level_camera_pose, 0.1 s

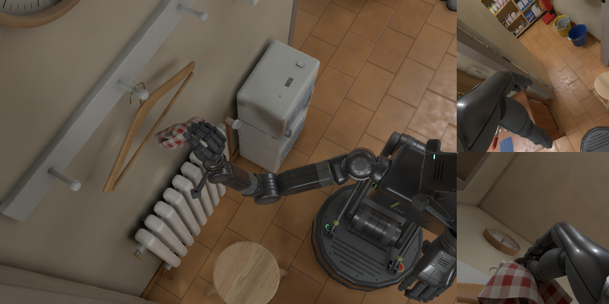R -145 1011 438, -58 -73 36, 62 -68 -39, 0, tips 15 37 124, 21 49 125, 3 46 125, -13 47 122, -28 49 109. L 377 1054 121, 5 100 8, 52 -9 85, 96, tips 15 12 123, 21 -106 124, 4 -106 125, -13 -107 122, -28 -104 102. Camera 2447, -4 93 36, 100 5 0
R464753359442427536562432461000t500500500i500500500m500500500r500500500l500500500 L594764280505600508552491585096t500500500i500500500m500500500r500500500l500500500

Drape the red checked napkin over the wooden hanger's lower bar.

R462751358445423534565436459000t503528487i498483492m502493496r500501500
